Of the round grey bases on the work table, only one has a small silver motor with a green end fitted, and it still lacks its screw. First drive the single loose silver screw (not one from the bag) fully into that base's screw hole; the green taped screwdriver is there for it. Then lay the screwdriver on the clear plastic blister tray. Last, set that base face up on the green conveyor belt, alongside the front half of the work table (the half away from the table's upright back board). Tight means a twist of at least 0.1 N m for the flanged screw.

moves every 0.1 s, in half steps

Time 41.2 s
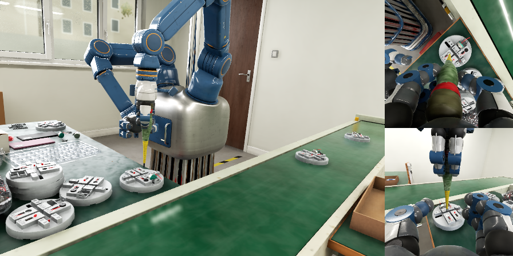C514 R461559462533500406406500467048t500464616i515534617m485534617e400501541 L469545439500600500516500401017t500523614i517479617m484489615e515442478

L495506504
L495508504
L495508504
L497510503
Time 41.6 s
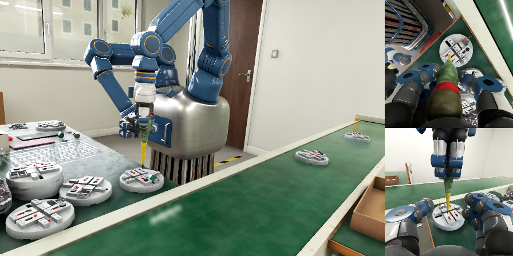C514 R461559462533500406406500467048t500464616i515534617m485534617e400501541 L468547440500600500516500401017t500523614i517479617m484489615e514443478

L499508502
L500504500
Lt500487494
Lt500485492i488520486m512503498
Lt500483490i488522484m512505496
Lt500482489m512506496
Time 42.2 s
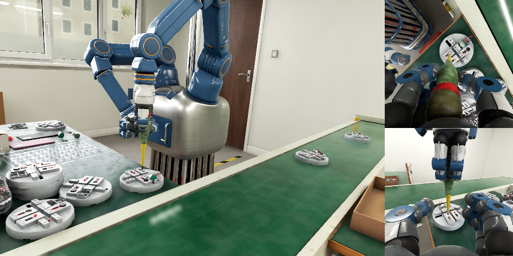C514 R461559462533500406406500467048t500464616i515534617m485534617e400501541 L468548440500600500516500401016t500523614i517479617m484489615e513443477

Li488523483m513506496
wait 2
L500498500
L500496500
L502496499t500484491i487522484m514504497
L504498501t500488494i488519488m512501499
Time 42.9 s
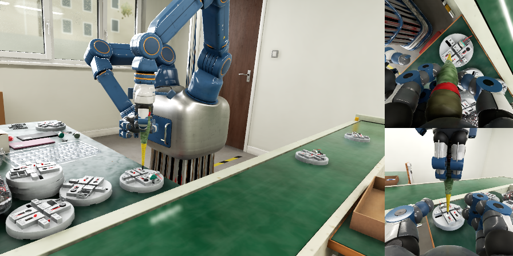C514 R461559462533500406406500467048t500464616i515534617m485534617e400501541 L468548440500600500516500401016t500523614i517479617m484489616e513443477

L504502501i489518488
L502504499
hold
Lt500486493i488520487m512503498
Lt500484491i488521486m512504497
Lt500482489i488523484m512506496
hold
Li488523483
Lm513506496
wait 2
L502500501
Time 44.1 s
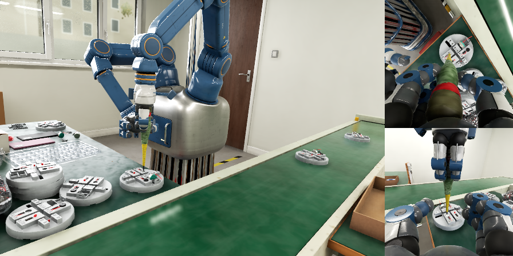C514 R461559462533500406406500467048t500464616i515534617m485534617e400501541 L468548440500600500516500401016t500523614i517479617m484489616e513443477

L501496502
L500496500
L498498499t501483491i487522484m514504497
L498502499t501487493i488519487m512501498
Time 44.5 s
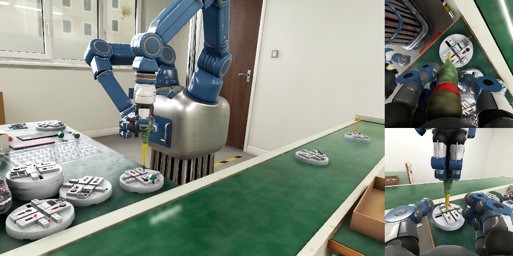C514 R461559462533500406406500467048t500464616i515534617m485534617e400501541 L468548440500600500516500401016t500523614i517479617m484489616e513443477

L498504501t501488494i488518488
hold
Lt501486492i488520486m512503497
Lt501484490i488521485m512505496
Lt501482489i488523484m512507496
Lt501482489
Lm513506496
Lt501482489
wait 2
L502500499
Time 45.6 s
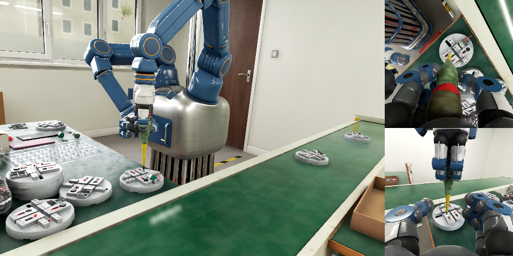C514 R461559462533500406406500467048t500464616i515534617m485534617e400501541 L468548440500600500516500401016t500522614i517479617m484489616e513443477

L502496499
L498496501t501484491i487522484m514504496
L496498501t501488494i488519488m512501498
L498502501t501488494i488518488
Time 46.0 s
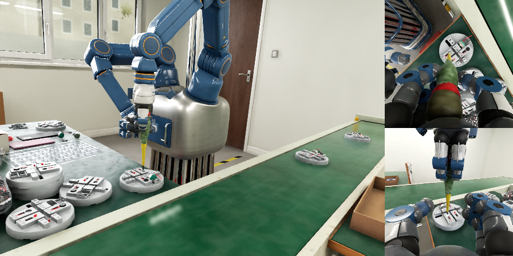C514 R461559462533500406406500467048t500464616i515534617m485534617e400501541 L467548440500600500516500401016t500523615i517479617m484489616e513443477

L500504500t501488494
Lt501488494
Lt501486492i488520487m512503498
Lt501484490i488521485m512505496
Lt501482489i488523484m512507496
Lt501482489
Lm512506496
Lt501482489i488523483
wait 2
L502500499
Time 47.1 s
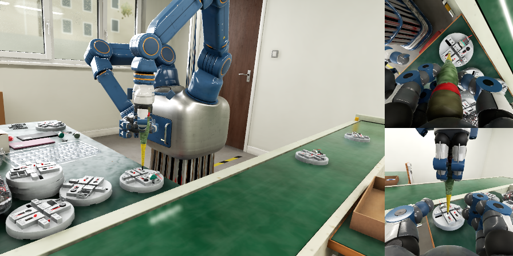C514 R461559462533500406406500467048t500464616i515534617m485534617e400501541 L467548440500600500516500401016t500522614i517479617m484489616e513443477

L502496499t501482489i487523483m513505496
Lt501484491i487522484m514504497
L502498501t501487494i488519488m512501499
L502502501t501488494i488518488
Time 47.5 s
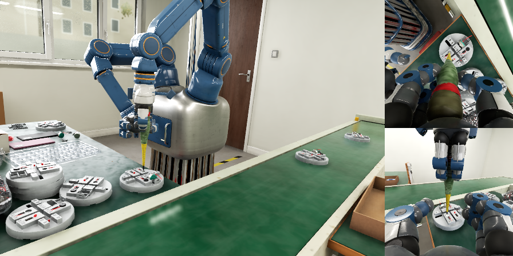C514 R461559462533500406406500467048t500464616i515534617m485534617e400501541 L468548440500600500516500401016t500523615i516479617m484489616e513443477

L502504499t501488494m512501498
Lt501487493
Lt501485492i488520487m512503497
Lt501483490i488521485m512505496
Lt501482489i488523484m512506496
Lt501482489
Lt501482489
Lt501482489
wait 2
L500500500
L500498500t501482489i487523483m513506496
L500496500t501484490i487522484m513504496
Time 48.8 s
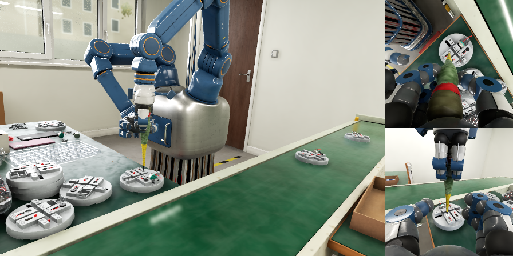C514 R461559462533500406406500467048t500464616i515534617m485534617e400501541 L468548440500600500516500401016t500523615i516479617m484489616e513443477

Lt501487493i488519488m512501498
L501496502t501488494i488518489
Lt501488494
Lt501488494
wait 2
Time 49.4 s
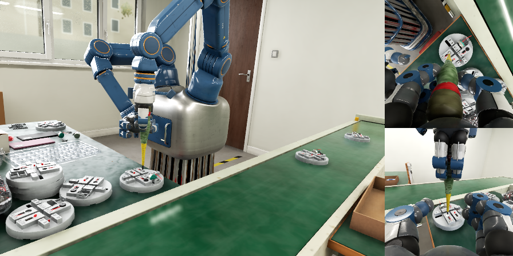C514 R461559462533500406406500467048t500464616i515534617m485534617e400501541 L468547440500600500516500401017t500523615i517479617m484489616e513443477

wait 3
Lt501489495i489516490m511501499
Lt501490495i490515491m510500499
Lt501491496m509500500
Lt501491496i490514492
Lt501492496
Lt501492496i491514493m508500500
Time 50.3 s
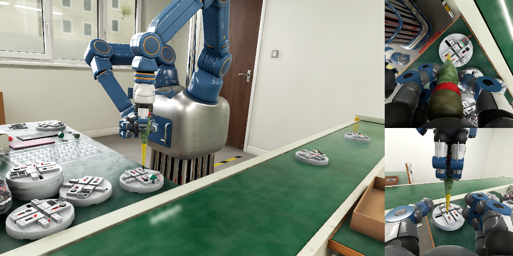C514 R461559462533500406406500467048t500464616i515534617m485534617e400501541 L468547440500600500516500401017t500523615i517479617m484489616e513443477

Lt501492496i491513493
Lt501492496m508499500
Lt501492497
Lt501492497
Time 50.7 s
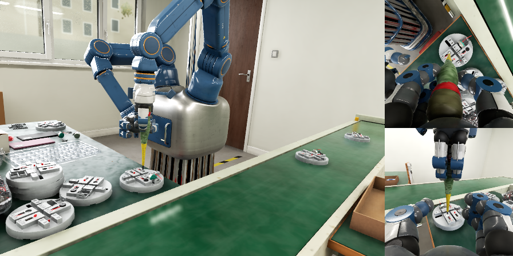C514 R461559462533500406406500467048t500464616i515534617m485534617e400501541 L468547440500600500516500401017t500523615i517478617m484488616e513443477

hold
hold
L500500500
L500502500
L501504502
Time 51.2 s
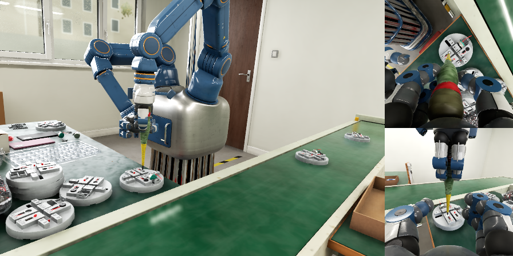C514 R461559462533500406406500467048t500464616i515534617m485534617e400501541 L468548440500600500516500401017t500523615i517478617m484488616e513443477

hold
Lt501492496m508500500
Lt501490495i490515491m508501499
Lt501489494i490516490m508502498
Lt501488494i490517490m508503498
L502502499t501491495i490515491m508500499
Lt501491496i490514492m508500500
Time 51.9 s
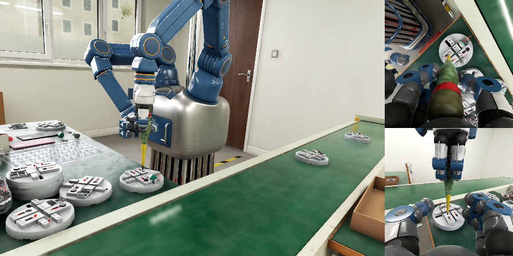C514 R461559463533500406406500467048t500464616i515534617m485534617e400501541 L468548440500600500516500401017t500523615i517478617m484489616e513443477

L500502500t501490495i489516491
Lt501488494i489517490m508502499
Lt501488494
Lt501488494m509502499
Lt501488494
R501500498 Lt501488493i489518489
R503498489501496504500 L500500500t501487493m509502498
R505496475504492507500 L500496500
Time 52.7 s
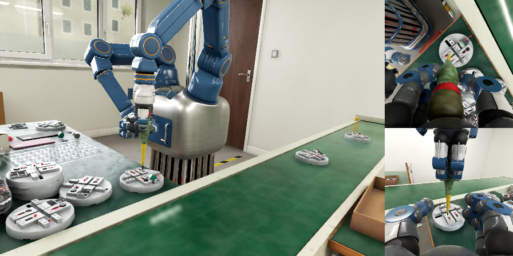C514 R461559461534501406406499466048t500464616i515534617m485534617e400500540 L468548440500600500516500401016t500523615i516478617m484489616e513443477

R511494459509488508500 L502492499
R515492445509484510500 L500488500t501491496i490515492m509499500
R517494445509486508500 L501488502t501492496i491514492m508499500
R518496449506490506500 L501490502t501492496
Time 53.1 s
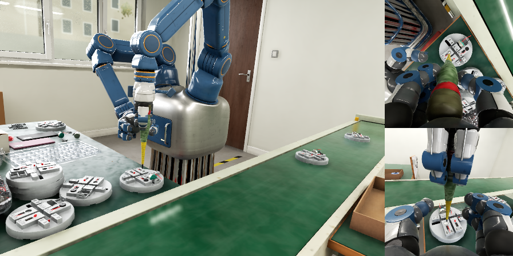C514 R463558452542508410410496457048t500464616i515534617m485534617e405495536 L468546440500600500516500401017t500523615i516478617m484488616e514442478

R518498457e530492476 Lt501492496
R517498466e525502480 L500498500
R514500477e519502486
R508498485e510500493
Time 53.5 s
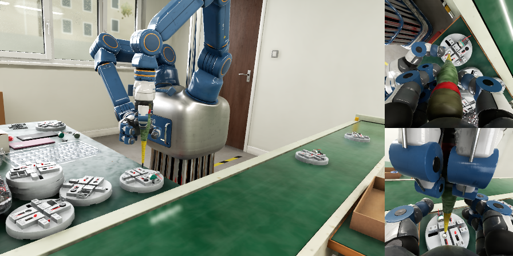C514 R467558443545510411411495454048t500464616i515534617m485534617e410495532 L468546440500600500516500401017t500523615i517478617m484488616e514442478

R504498493e505502496
Re500502500
hold
Rt500502500i500497500m500497500
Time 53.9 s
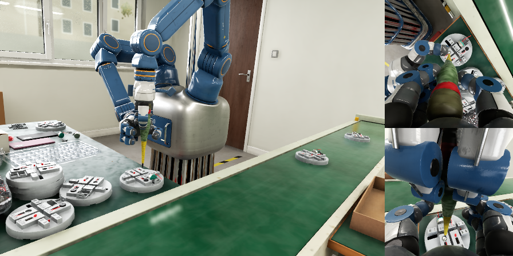C514 R468558441545510411411495454048t500464616i515534617m485534617e411495531 L468546440500600500516500401017t500523615i517478617m484488616e514442478

Rt500504500i500495500m500495500
Rt500504500m500495500
Rt500504500i500495500m500495500
Rt500504500i500495500m500495500
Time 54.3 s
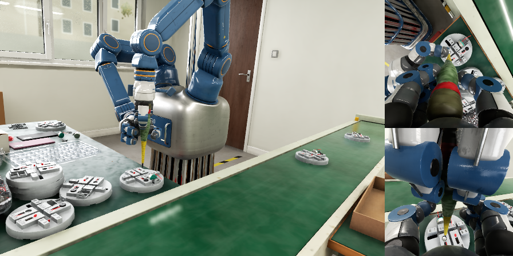C514 R468557442545510411411495454039t500468616i515529617m485529617e411495531 L468546440500600500516500401017t500523615i517478617m484488616e514442478

Rt500504500i500495500m500495500
Rt500504500i500495500m500495500
Rt500504500i500495500m500495500
Rt500504500i500495500m500495500
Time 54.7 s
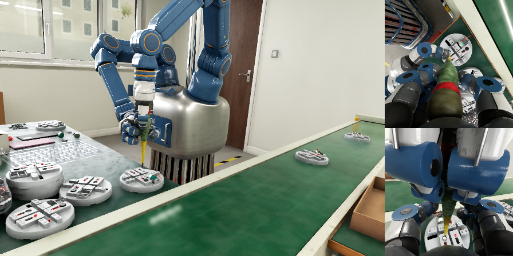C514 R468557442545510411411495454029t500472616i515524617m485524618e411495531 L468546440500600500516500401017t500523615i517478617m484488616e514442478

Rt500504500i500495500m500495500
Rt500504500i500495500m500494500
Rt500504501i500495500m500494500
Rt500504501i500499500m500494500
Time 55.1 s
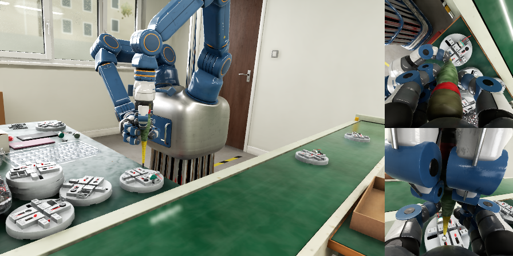C514 R468557442545510411411495454020t500476616i515520618m485519618e411495531 L468546440500600500516500401017t500523615i517478617m484488616e514442478

Rt500505500i500500499m500494499
Rt500500499m500493502
Rt500499499m500493502
Rt500505498i500495498m500494500
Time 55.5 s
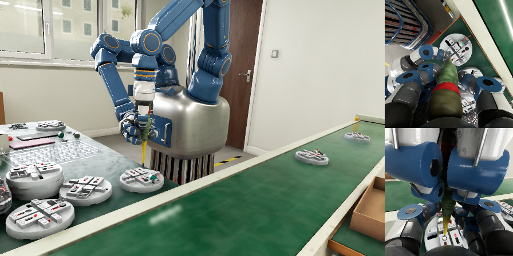C514 R468557442545510411411495454018t500477616i515521617m485514621e411495531 L468546440500600500516500401017t500523615i517478617m484488616e514442478

Rt500512495i500491496m500492492
Rt500517491i500487494m500489489
Rt500517490i500486493m500487488
Rt500515491 Lt501491496
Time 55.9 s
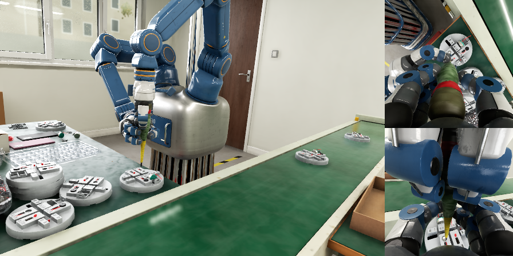C514 R468558442545510411411495454014t500481615i515520617m485515618e411495531 L468546440500600500516500401017t500523615i516479617m484489615e514442478

Rt500514492
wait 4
R501498502 Lt501491496m508499501
Lt501491496
Lt501491496
Rm501485489 L500502500t501491495
Lt501491495
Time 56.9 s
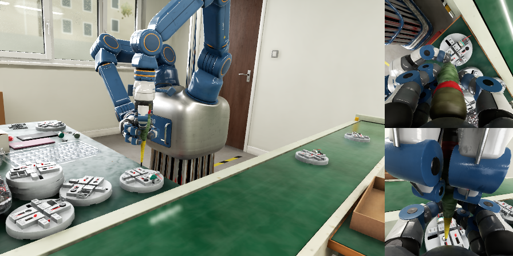C514 R468558442545510411411495454014t500481615i515520617m485515618e410496531 L468546440499600500516500401017t500523615i516479617m484489616e514442478

Lt501493497i495511495m502499501
L502500499t500498499i498504499m502500500
Lt500501500i500499500m500499500
Lt500501500m501498500
Lt500502500i499498500m501497500
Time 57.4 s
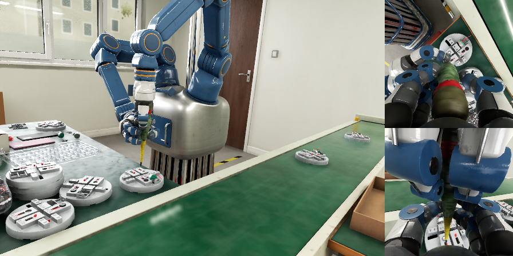C514 R468558442545510411411495454014t500481615i515520617m485514617e411495531 L468546440500600500516500401020t500525616i518478617m483489616e514442478

Lt500502500i499497500m501496500
Lt500506500i498494500m501491501
Lt500507500i498492500m501483501
Lt500504500i498495500
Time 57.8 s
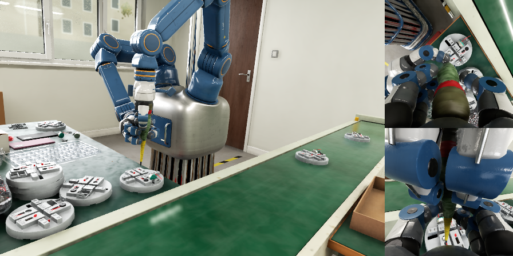C514 R468557442545510411411495454014t500481615i515520617m485514617e411495531 L468546440500600500516500401030t500530616i516473617m484482616e514442478

Rt500513493i499486493 Lt500501500i499498500m501490501
Lt500499500
L502498501
L505496503
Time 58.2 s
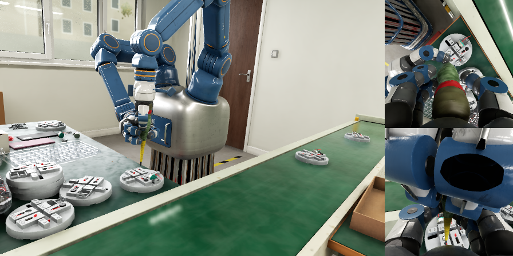C514 R468557442545510411411495454014t500481615i515520617m485514617e410495532 L468546440500600500516500401037t500531616i515471617m485472617e514442478

L507494502
L507494502
hold
L500498500
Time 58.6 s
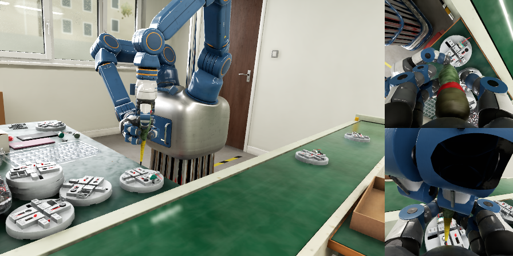C514 R468557442545510411411495454014t500481615i515520617m485514617e410495532 L469545440500600500516500401036t500530616i515471617m485472617e515441479

hold
hold
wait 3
L502498501502500501500
L502498501503500503500
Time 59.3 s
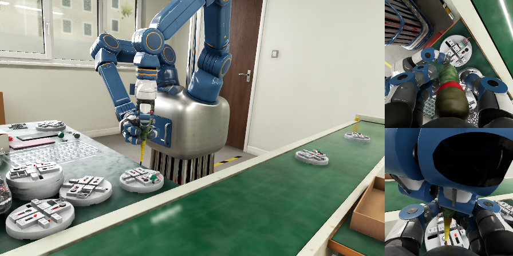C514 R468557442545510411411495454014t500481615i515520617m485514617e410495532 L469545440499600501516501401036t500530616i515471617m485472617e515441479

L502500499506500506500
Rm502484489 L502500499509500510500
L502498499507500510500e526510488
L502498499504500507500
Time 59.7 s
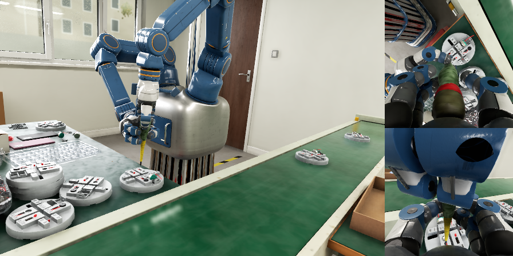C514 R468557442545510411411495454014t500481615i515520617m485514617e411495531 L469544440493600506516507402036t500530616i515471617m485472617e519443477

hold
hold
hold
hold
hold
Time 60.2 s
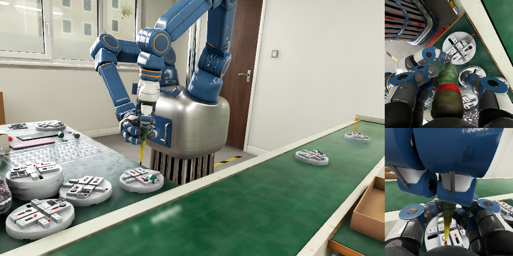C514 R468557442545510411411495454014t500480615i515520617m485514617e411495531 L469544440492599507516508402036t500530616i515471617m485472617e520443476

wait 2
Lt500496500i500504500m500504500
hold
Lt500496500i500504500
Lt500496500i500504500m500504500
Lt500496500i500504500m500504500
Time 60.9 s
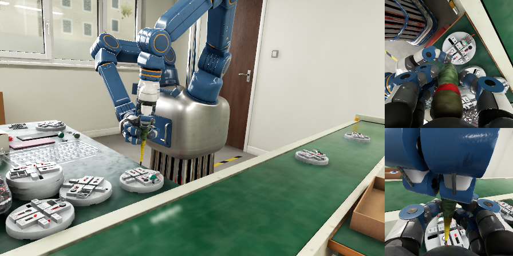C514 R468557442545510411411495454014t500480615i515520617m485514617e411495531 L469544440492599507516508402028t500526616i515475617m485476617e520443476

Lt500501500i500504500m500504500
Li500504500m500504500
Li500504500m500499500
Li500505500
Li500505500
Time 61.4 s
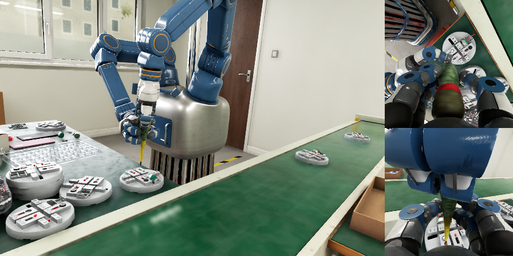C514 R468557442545510411411495454014t500480615i515520617m485514617e411495531 L469544440492599507516508402027t500528616i515480618m485477617e520443476

Rt500512494i498486493 Lt500497499i500502499m500503499
Lt500492497i500504497m500507498
Li500504497
Lt500493497i499505497m500506498
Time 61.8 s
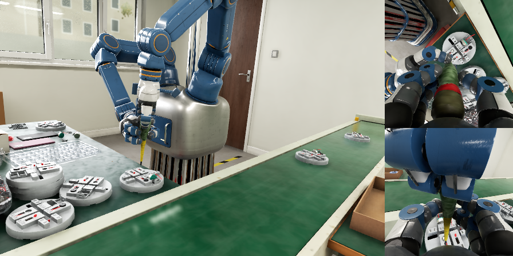C514 R468557442545510411411495454014t500480615i515520617m485514617e411495531 L469545440492599507516508402023t500525615i516480617m485480617e520443476

Lt500492497i499507497m500506498
Lt500491496i499508496m501507497
Lt500490496m501508497
Li499509496
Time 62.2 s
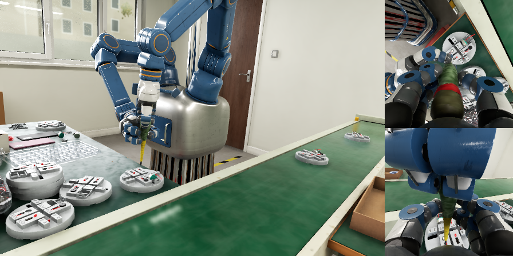C514 R468557442545510411411495454014t500480615i515519617m485514617e410495532 L469545440492599507516508402021t500525615i516481617m484481617e520443476

Li498509496
Rt500507497i499493497m501492495 Lt500490495i497510495m502508496
Rt500501500i500500501m499500500 Lt500488494i497511494m502508495
Rt500499500i500501500m500501500 Lt500489495i497510495m503507496
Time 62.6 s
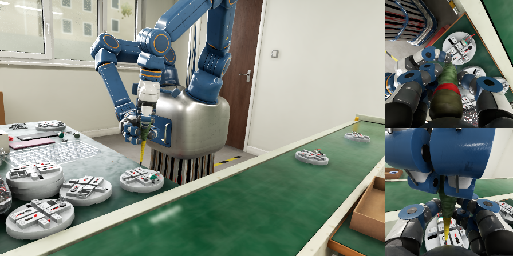C514 R468557442545510411411495454016t500478616i515520617m485515617e410495531 L469545440492599507516508402019t500524615i517481617m483482616e520443476

Rt500499500i500502500m500502500 Lt500491496i496509496m503506497
Rt500498499i500502499m500502499 Lm503505498
Rt500498499i500503499m500503499 Li495509495
Rt500491499i500509500m500513500
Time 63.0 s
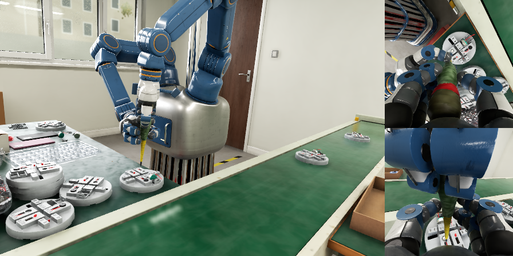C514 R468557442545510411411495454021t500476616i515522617m485517617e411495531 L469545440492599507516508402019t500523615i518481617m484482616e520443476

Rt500486500i500514501m500518501
Rt500489501i500511501 Li494509495m504506497
Rt500493500
Rt500497500
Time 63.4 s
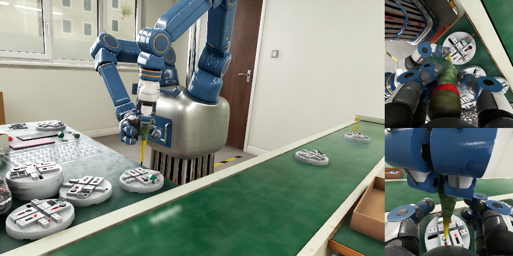C514 R468557442545510411411495454045t500465616i515534618m485533618e411495531 L469545440492599507516508402019t500523615i518481617m484482616e520443476

Li493509495m505506497
hold
hold
R499498504
R495498512 Li492509495
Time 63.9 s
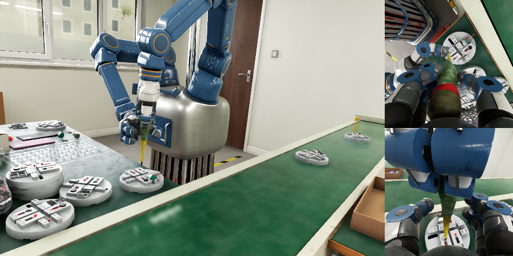C514 R468557442545510411411495454048t500464616i515534618m485534618e410495532 L469545440492599507516508402019t500523615i518481617m484482616e520443476

R489500524
R484500536499502498500
R481502548497506497500 Li491509495m506506497
R478504559494508495500 L500500500497500497500
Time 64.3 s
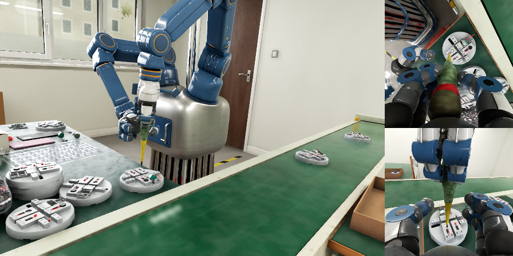C514 R464558451542508410410496457048t500464616i515534618m485534618e406494535 L469545439492600506516508402019t500523615i517481617m484482616e520443476

R480504558493512492500 L498502501494500494500
R486502550491514490500 L496504501493500492500
R491504538491512492500 L500506500493500490500
R495504526494508495500 L500504500493500492500i490510495m507506497
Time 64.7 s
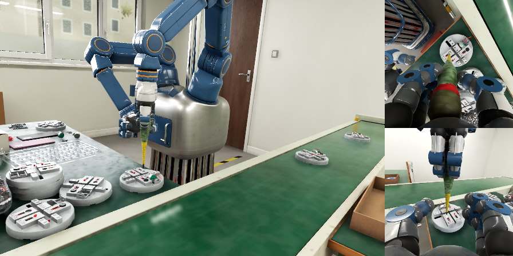C514 R461559461534501406406499466048t500464616i515534618m485534618e400499540 L469546439499600501516501401019t500523615i517481617m484482616e517443477

R498502515497504497500 L500502500
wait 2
L500498500
hold
Li489510494m508506496
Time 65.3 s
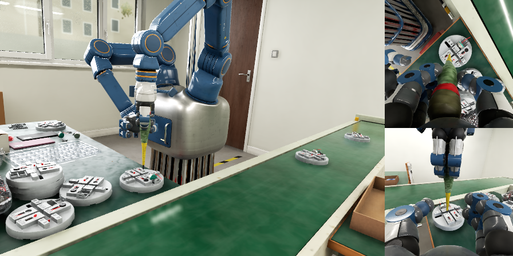C514 R461559462533500406406500467048t500464616i515534618m485534618e400500541 L469546439500600500516500401019t500523615i517481617m484482616e516443477

hold
hold
hold
hold
L501500502
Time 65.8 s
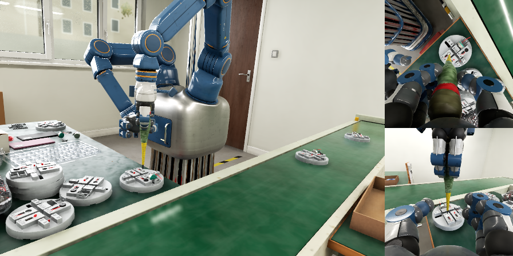C514 R461559462533500406406500467048t500464616i515534618m485534618e400500541 L469546439500600500516500401019t500523615i517481617m484482616e516443477

L499502504
L499502504
L499502504
hold
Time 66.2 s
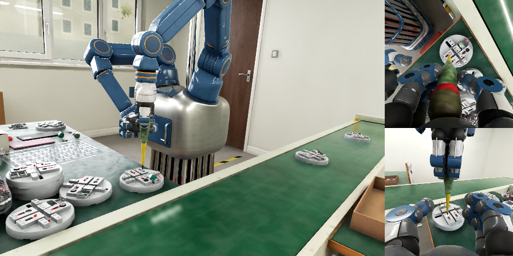C514 R461559462533500406406500467048t500464616i515534618m485534618e400500541 L469547440500600500516500401019t500523615i517481617m484482616e515443477

hold
Lt500492497i488510494m509506497
hold
hold
hold
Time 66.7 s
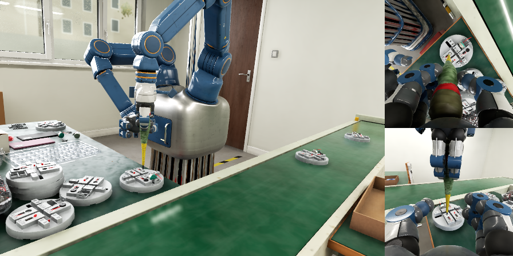C514 R461559462533500406406500467048t500464616i515534618m485534618e400500541 L469547440500600500516500401020t500524615i517481617m484483616e515443477

hold
hold
L501500498
L501500496m510506496
hold
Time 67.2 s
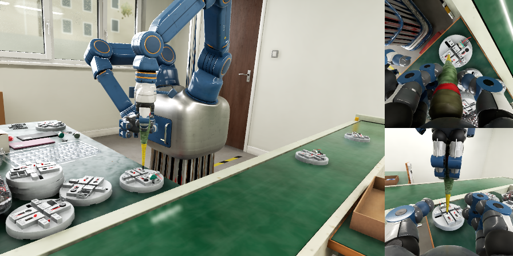C514 R461559462533500406406500467048t500464616i515534618m485534618e400500541 L469547439500600500516500401020t500524615i517481617m484483616e515443477

hold
hold
hold
hold
hold
hold
L502498499
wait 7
L500500500
